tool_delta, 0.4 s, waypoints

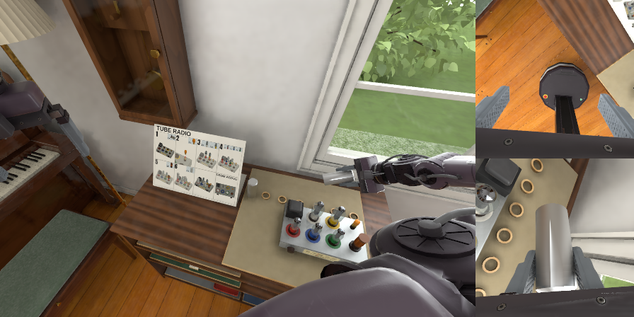R 374 564 455, -42 75 51, -19 -62 76, 42. L -333 249 238, 0 100 0, 88 0 48, 110. Base. Head -29 46. Camera 798, 0 72 70, 100 0 0

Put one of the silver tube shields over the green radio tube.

R531478465500488448490 L500500499500500500500 B500500500 E501500
